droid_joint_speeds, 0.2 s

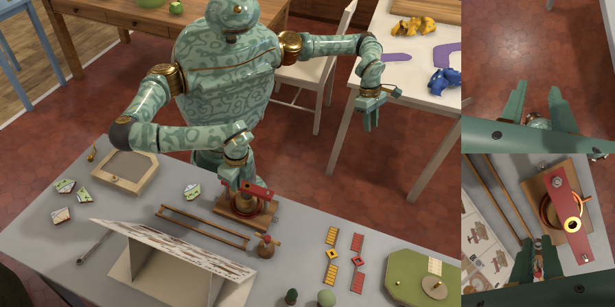R joints 115 40 -95 107 135 -110 -106, 495 -170 194, 0 0 -100, -46 89 0, 12. L joints 85 78 -59 125 114 -112 94, 473 373 202, 34 8 -94, 21 -98 0, 30. Torso joints 228. Base. Camera 1051 -448 1008, -61 29 -73, 44 90 -1

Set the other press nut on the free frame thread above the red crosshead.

[0.00, 0.03, 0.01, 0.02, 0.00, 0.00, -0.01, 1.00, 0.02, -0.01, 0.00, 0.02, 0.02, -0.04, 0.05, 0.73, 0.000, 0.087, 0.236, 0.00]
